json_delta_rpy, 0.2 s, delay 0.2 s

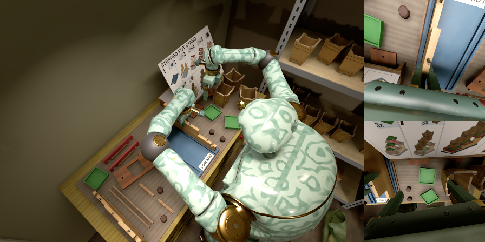R 477 -259 1012, -1 0 -100, 18 -98 0, 110. L 499 -68 922, 4 -4 -100, 0 100 -4, 14. Base. Camera 148 371 1739, 37 -44 -82, -79 -61 -3

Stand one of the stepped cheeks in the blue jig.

{"left": {"position": {"x": -0.8, "y": -1.7, "z": -2.0}, "rotation": {"roll": 0.7, "pitch": 0.3, "yaw": 0.2}, "grip": 0.01}}
